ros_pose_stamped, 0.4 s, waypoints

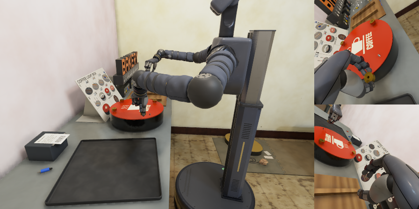R 550 -302 209, 15 41 -90, 30 85 43, 35, tips 15 22 125, 24 71 126, 6 72 125, -10 40 66, -21 39 60. L 412 262 136, 1 -1 -100, -42 91 -2, 20, tips 15 -29 124, 23 -64 125, 6 -65 125, -10 -43 56, -22 -42 50. Base. Camera 135 1036 504, 24 -90 -37, -97 -26 0
right_pose: {position: {x: 0.5500, y: -0.3019, z: 0.2089}, orientation: {x: 0.166, y: 0.961, z: 0.220, w: 0.037}}
right_gripper: {position: 0.0350}
right_thumb: {thumb_x: 0.0149, thumb_y: 0.0218, thumb_z: 0.1248}
right_index: {index_x: 0.0239, index_y: 0.0713, index_z: 0.1257}
right_middle: {middle_x: 0.0063, middle_y: 0.0721, middle_z: 0.1253}
right_ring: {ring_x: -0.0097, ring_y: 0.0399, ring_z: 0.0658}
right_little: {little_x: -0.0214, little_y: 0.0388, little_z: 0.0597}
left_pose: {position: {x: 0.4121, y: 0.2625, z: 0.1360}, orientation: {x: -0.214, y: 0.977, z: -0.008, w: 0.003}}
left_gripper: {position: 0.0203}
left_thumb: {thumb_x: 0.0150, thumb_y: -0.0291, thumb_z: 0.1242}
left_index: {index_x: 0.0235, index_y: -0.0643, index_z: 0.1251}
left_middle: {middle_x: 0.0065, middle_y: -0.0646, middle_z: 0.1250}
left_ring: {ring_x: -0.0100, ring_y: -0.0432, ring_z: 0.0556}
left_little: {little_x: -0.0218, little_y: -0.0420, little_z: 0.0504}
base: {forward: 0.0000, left: 0.0000, turn_left: 0.000}

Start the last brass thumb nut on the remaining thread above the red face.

right_pose: {position: {x: 0.5499, y: -0.3022, z: 0.2087}, orientation: {x: 0.166, y: 0.960, z: 0.220, w: 0.037}}
right_gripper: {position: 0.0351}
right_thumb: {thumb_x: 0.0150, thumb_y: 0.0216, thumb_z: 0.1248}
right_index: {index_x: 0.0239, index_y: 0.0714, index_z: 0.1257}
right_ring: {ring_x: -0.0098, ring_y: 0.0399, ring_z: 0.0657}
right_little: {little_x: -0.0212, little_y: 0.0388, little_z: 0.0598}
left_pose: {position: {x: 0.4164, y: 0.1897, z: 0.1253}, orientation: {x: -0.091, y: 0.996, z: -0.009, w: 0.002}}
left_gripper: {position: 0.0054}
left_thumb: {thumb_x: 0.0157, thumb_y: -0.0395, thumb_z: 0.1215}
left_index: {index_x: 0.0225, index_y: -0.0587, index_z: 0.1234}
left_middle: {middle_x: 0.0064, middle_y: -0.0604, middle_z: 0.1237}
left_ring: {ring_x: -0.0101, ring_y: -0.0435, ring_z: 0.0555}
left_little: {little_x: -0.0213, little_y: -0.0417, little_z: 0.0511}
